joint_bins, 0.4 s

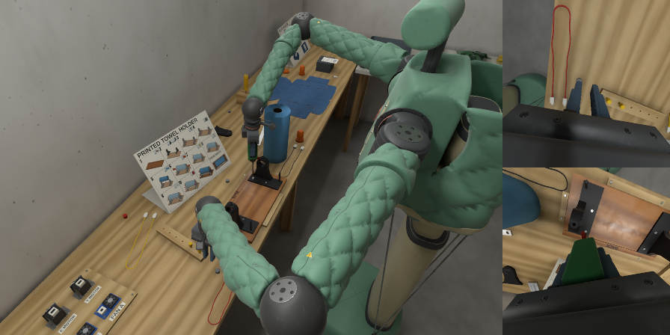R joints 98 25 -113 116 -93 69 60, 624 33 204, 1 1 -100, -51 86 0, 42. L joints 97 82 -123 122 68 -74 -45, 554 532 121, 0 17 -99, 100 0 0, 17. Torso joints 849. Base. Camera 146 1041 1098, 32 -67 -67, -90 -43 -1

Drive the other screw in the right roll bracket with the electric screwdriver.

126 127 127 127 126 127 128 74 128 128 128 128 128 128 128 40 128 128 128 128
